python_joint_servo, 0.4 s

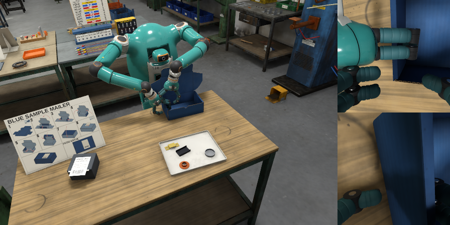R joints 76 62 -86 106 93 -43 -21, 435 -113 844, 6 45 -89, 22 86 45, 27, tips 0 -22 129, 12 22 131, -12 22 131. L joints 95 20 -77 68 101 -74 -39, 479 -107 945, -7 -27 -96, 22 94 -27, 49, tips 0 44 138, 12 -23 131, -12 -23 130. Torso joints 486. Base. Camera 1584 -543 1739, -75 30 -59, 41 91 -7
right.servo_j([1.330, 1.073, -1.509, 1.854, 1.629, -0.754, -0.369])
right.gripper.move(0.027)
right.move_thumb(0.000, -0.022, 0.129)
right.move_index(0.012, 0.022, 0.131)
right.move_middle(-0.012, 0.022, 0.131)
left.servo_j([1.665, 0.355, -1.337, 1.182, 1.755, -1.286, -0.674])
left.gripper.move(0.049)
left.move_thumb(0.000, 0.044, 0.138)
left.move_index(0.012, -0.023, 0.131)
left.move_middle(-0.012, -0.023, 0.130)
torso.move(0.486)
base.move(0.000, 0.000, 0.000)

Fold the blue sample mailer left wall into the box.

right.servo_j([1.318, 1.066, -1.506, 1.837, 1.657, -0.759, -0.398])
left.servo_j([1.594, 0.666, -1.332, 1.450, 1.761, -1.311, -0.726])
left.gripper.move(0.031)
left.move_thumb(0.000, 0.024, 0.130)
